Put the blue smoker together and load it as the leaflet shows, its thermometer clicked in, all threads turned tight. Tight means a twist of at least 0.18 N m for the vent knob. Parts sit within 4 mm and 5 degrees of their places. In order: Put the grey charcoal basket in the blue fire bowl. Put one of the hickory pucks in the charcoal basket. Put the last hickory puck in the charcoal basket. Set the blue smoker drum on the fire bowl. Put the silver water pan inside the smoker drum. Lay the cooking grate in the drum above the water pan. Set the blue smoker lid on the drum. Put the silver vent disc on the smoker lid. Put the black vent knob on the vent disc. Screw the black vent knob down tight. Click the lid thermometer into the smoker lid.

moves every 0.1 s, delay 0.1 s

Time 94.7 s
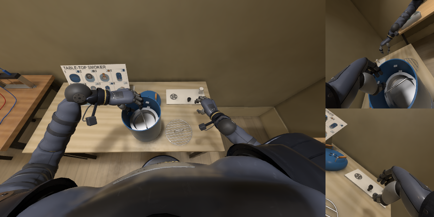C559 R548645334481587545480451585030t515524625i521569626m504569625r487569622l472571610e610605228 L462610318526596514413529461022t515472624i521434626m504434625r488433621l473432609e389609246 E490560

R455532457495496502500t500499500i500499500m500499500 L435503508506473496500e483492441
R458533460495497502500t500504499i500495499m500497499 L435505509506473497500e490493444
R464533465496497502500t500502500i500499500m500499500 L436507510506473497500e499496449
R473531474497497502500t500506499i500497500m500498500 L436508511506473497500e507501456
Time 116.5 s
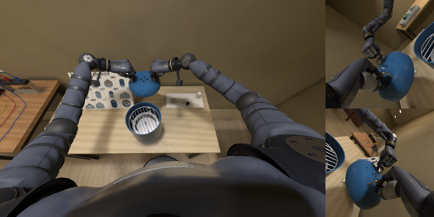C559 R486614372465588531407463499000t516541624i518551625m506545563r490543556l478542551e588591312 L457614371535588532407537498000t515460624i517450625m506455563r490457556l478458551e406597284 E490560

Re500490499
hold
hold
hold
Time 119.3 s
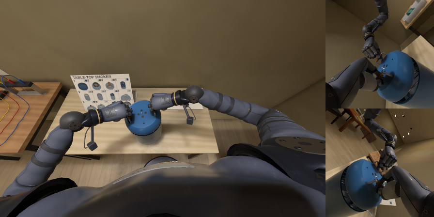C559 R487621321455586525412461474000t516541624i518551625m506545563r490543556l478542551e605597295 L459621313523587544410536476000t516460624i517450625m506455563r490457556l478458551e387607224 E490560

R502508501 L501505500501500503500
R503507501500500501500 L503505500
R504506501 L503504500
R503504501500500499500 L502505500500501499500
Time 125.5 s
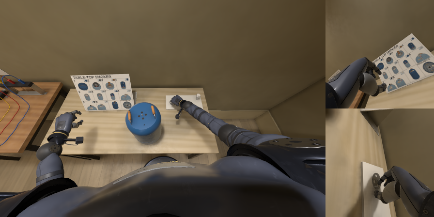C559 R527699381516589542421486559006t514532624i515562625m506544575r490540566l479539560e575619288 L382640318490582557515558420016t516475624i515431625m507456574r490460565l479460559e421621199 E490560

Rt501505500i501496500
hold
Rt500504500i500497500
Rt500504500i500496500
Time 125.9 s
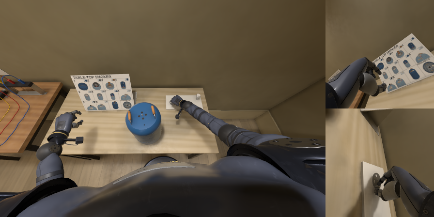C559 R527699381516589542421486559000t515537624i516559625m506544575r490540566l479539560e575619288 L382640318490582557515557420016t516475624i515431625m507456574r490460565l479460559e421621199 E490560

Rt500504500
Rt500504500i500496500
Rt500504500i500496500
Rt500504499i500497499m500500499
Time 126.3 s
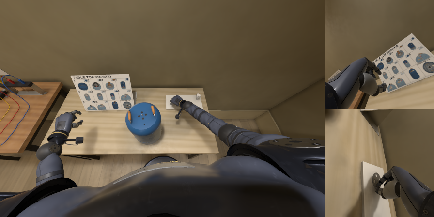C559 R527699381516589542421486559000t515540625i516556626m506544575r490540566l479539560e575619288 L382640318490582557515558420016t516475624i515431625m507456574r490460565l479460559e421621199 E490560

Rt501512495i502489495m500500497r500500498l500500498
Rt502519491i503482491r500500497
Rt503520491i504480491m500500497l501500497
R500496500m500500497r500500497
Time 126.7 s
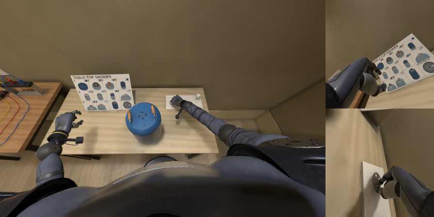C559 R527699381516589542421486559000t515542624i516554625m506544572r490540563l479539557e575619288 L382640318490582557515557420016t516475624i515431625m507456574r490460565l479460559e421621199 E490560

R500488500i504481492m500500497r500500497l501501497
R500480500m500500497
R500475500m500500497r500500497l500500498
R500479500m500500497l500500498
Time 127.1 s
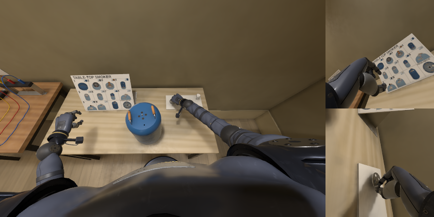C559 R527691381516589542421486559000t515542624i516554625m506544568r490540560l479540555e579619286 L382640318490582557515558420016t516475624i515431625m507456574r490460565l479460559e421621199 E490560

R500490500m500500497r500501497l500500498
hold
Rm500500497r500501498l500501498
hold
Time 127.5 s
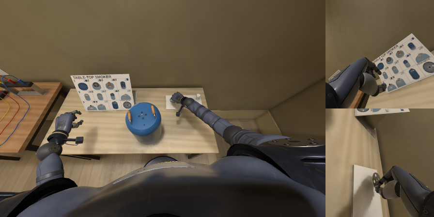C559 R527689381516590542421486559000t515542624i516554625m507544564r490541557l479540552e580619286 L382640318490582557515557420016t516475624i515431625m507456574r490460565l479460559e421621199 E490560

hold
Rm500501499r499501499l500501499
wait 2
R497488497
R494474492500500501500
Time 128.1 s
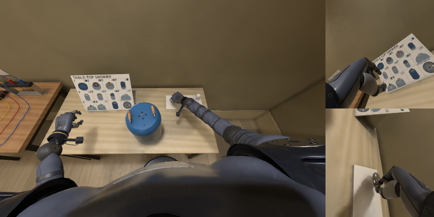C559 R527687380516590542420486559000t515542624i516554625m507545563r490542556l478542551e581619285 L382640318490582557515557420016t516475624i515431625m507456574r490460565l479460559e421621199 E490560

R490460485501499501500
R484451478
R481446473
R478445470500499500500
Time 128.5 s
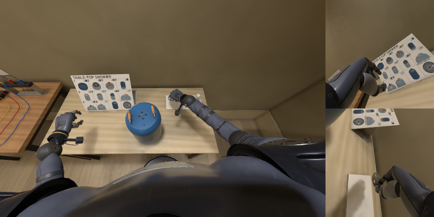C559 R521668372514589543420485558000t515542624i516554625m507545563r490542556l478542551e586620279 L382640318490582557515558420016t516475624i515431625m507456574r490460565l479460559e421621199 E490560

R477446469
R476448468501499501500
R475449467501498501500
R474449467
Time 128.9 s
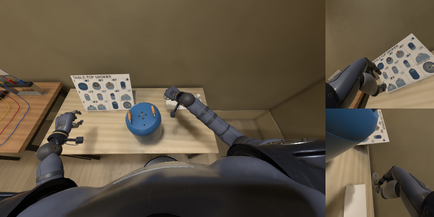C559 R511645358513589544419483556000t515542624i516554625m507545563r490542556l478542551e586621275 L382640318490582557515557420016t516475624i515431625m507456574r490460565l479460559e421621199 E490560

R472450467500499500500
R469451467500499501500
R466452468
R464455467500499500500
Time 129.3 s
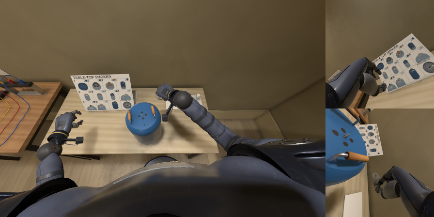C559 R500626346511589545419482555000t515542624i516554625m507545563r490542556l478542551e579623277 L382640318490582557515557420016t516475624i515431625m507456574r490460565l479460559e421621199 E490560

R461459466501498500500e455500521
R460464463e462491533
R462476457e466490528
R468492454500499500500e469498506
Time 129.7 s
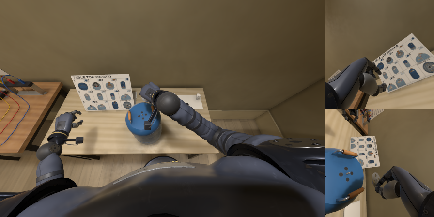C559 R484610330510588547418481553000t515542624i516554625m507545563r490542556l478542551e562623287 L382640318490582557515557420016t516475624i515431625m507456574r490460565l479460559e421621199 E490560

R482514460500499501500e491508485
R497531469500499501500
R505533482
R506526492500499500500
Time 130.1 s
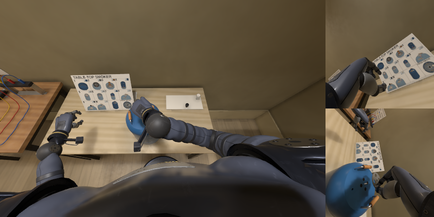C559 R478618314509588547417480552000t515542624i516554625m507545563r490542556l478542551e560625282 L382640318490582557515558420016t516475624i515431625m507456574r490460565l479460559e421621199 E490560

R503515498
hold
hold
hold
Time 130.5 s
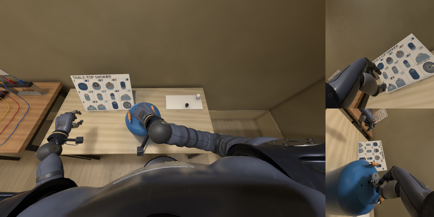C559 R479622313509588547417481552000t515542624i516554625m507545563r490542556l478542551e563625280 L382640318490582557515557420016t516475624i515431625m507456574r490460565l479460559e421621199 E490560

hold
hold
hold
R500500500
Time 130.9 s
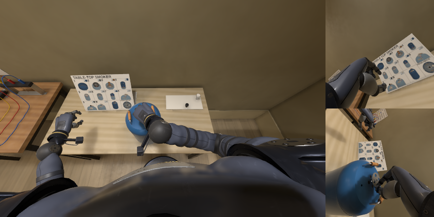C559 R478622313509588547417481552000t515542624i516554625m507545563r490542556l478542551e563625280 L382640318490582557515558420016t516475624i515431625m507456574r490460565l479460559e421621199 E490560

hold
hold
R500504500499500501500
R500507500498500501500
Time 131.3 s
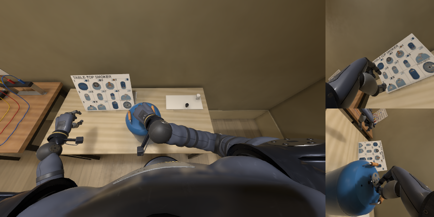C559 R478623313509588546417481552000t515542624i516554625m507545563r490542556l478542551e563625280 L382640318490582557515558420016t516475624i515431625m507456574r490460565l479460559e421621199 E490560

R500506501
Rt504519492r500501500
hold
R500500499
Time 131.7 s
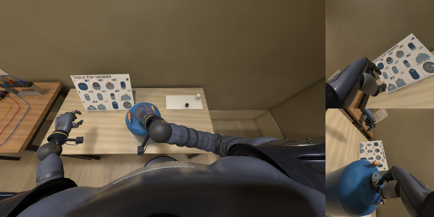C559 R478624313508589545417481552000t515542624i517554625m507545563r490542556l478542551e564626279 L382640318490582557515557420016t516475624i515431625m507456574r490460565l479460559e421621199 E490560

hold
R501500499
R501501500
R500501501
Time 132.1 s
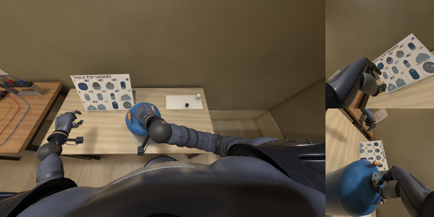C559 R478624313508589545417481552000t515542624i517554625m507545563r490543556l478542551e564626279 L382640318490582557515558420016t516475624i515431625m507456574r490460565l479460559e421621199 E490560

R500501501
R500502500
hold
hold
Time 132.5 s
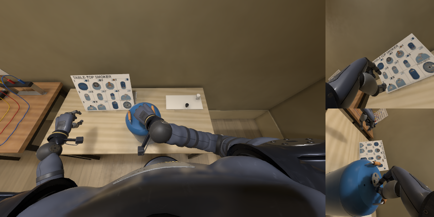C559 R478625313508589545417481552000t515542624i517554625m507545563r490543556l478542551e565626279 L382640318490582557515557420016t516475624i515431625m507456574r490460565l479460559e421621199 E490560

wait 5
R500504500500499499500
R500507500500499498500t503514495i502486494
R500505500500499498500t501505498i501495498
Rt500499500i500501500
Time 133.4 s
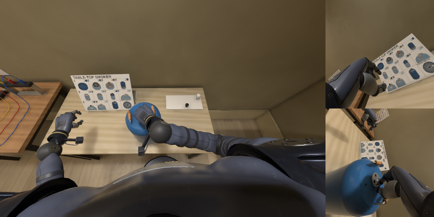C559 R478627313510589545416483552000t515542624i516554625m507545563r490543556l478542551e565626279 L382640318490582557515557420016t516475624i515431625m507456574r490460565l479460559e421621199 E490560

Rt500498500i500502500
Rt500497500i500503500
Rt500496500i499504500
R500500500t500494500i499505500m500498503r500499502l500499504
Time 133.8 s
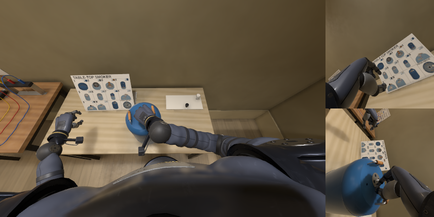C559 R478627313510589545416483551000t515539624i516557625m507545563r490543556l478542551e565626279 L382640318490582557515558420016t516475624i515431625m507456574r490460565l479460559e421621199 E490560

Rm500499504r500498506l500499503
Rt500496500m500500506r500499504l501498506
Rm500500504l501499503
Rm500498505r500500502l500500503
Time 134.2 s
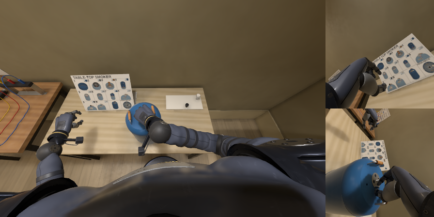C559 R478627313510589546416483551005t515533624i515562625m507544568r490541561l478540556e565626279 L382640318490582557515557420016t516475624i515431625m507456574r490460565l479460559e421621199 E490560

Rm500498504l500500502
Rr500500502
Rm500500502r500500502
Rm500501502r500500502l501500501
Rr500500502
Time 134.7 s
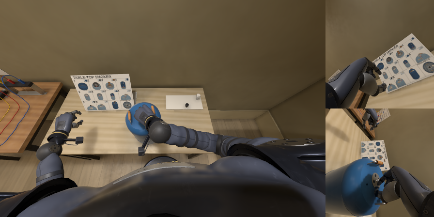C559 R478627313510589545416483551005t515532624i515562625m507543574r490541565l479540559e565626279 L382640318490582557515558420016t516475624i515431625m507456574r490460565l479460559e421621199 E490560

hold
Rr500499501l500499501
Rr500499501
R500498500
R500489500
R500480500
R500477500
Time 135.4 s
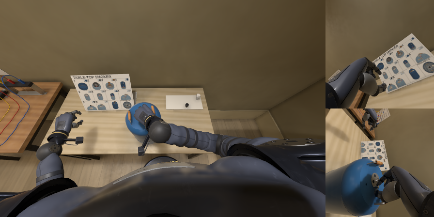C559 R478624313510589546416483551005t515532624i515562625m507543574r490540566l478539560e563625280 L382640318490582557515558420016t516475624i515431625m507456574r490460565l479460559e421621199 E490560

R500479500
R500487499
hold
hold
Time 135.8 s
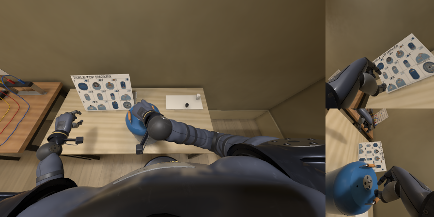C559 R478617313510589545416483551005t515532624i515562625m507543574r490540566l478539560e559625282 L382640318490582557515557420016t516475624i515431625m507456574r490460565l479460559e421621199 E490560

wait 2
Rt500498501i500502501m499500501
Rt500489503i500513503m499501512
Rt500474502i502527502m498512532
Rt500464499i505535499m498539546
